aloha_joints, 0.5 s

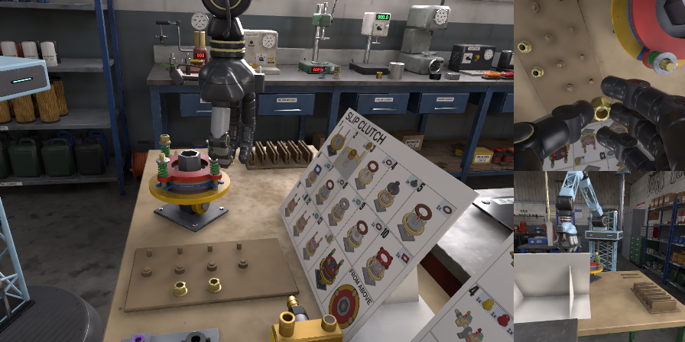R joints 11 40 19 96 -17 46 -79, 764 33 1052, 0 0 -100, -9 100 0, 14, tips 0 -17 175, 30 10 176, 0 20 179, -30 8 176. Torso joints 623. Base. Camera 991 -570 1308, -24 88 -41, 96 28 4
[0.187, 0.706, 0.331, 1.676, -0.300, 0.807, -1.386, 0.09, 0.000, -0.017, 0.175, 0.030, 0.010, 0.176, 0.000, 0.020, 0.179, -0.030, 0.008, 0.176, 0.623, 0.000, 0.000, 0.000]

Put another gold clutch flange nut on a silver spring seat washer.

[0.287, 0.673, 0.581, 1.778, -0.480, 0.835, -2.087, 0.00, 0.000, -0.010, 0.173, 0.030, 0.009, 0.176, 0.000, 0.006, 0.175, -0.030, 0.007, 0.176, 0.623, 0.000, 0.000, 0.000]
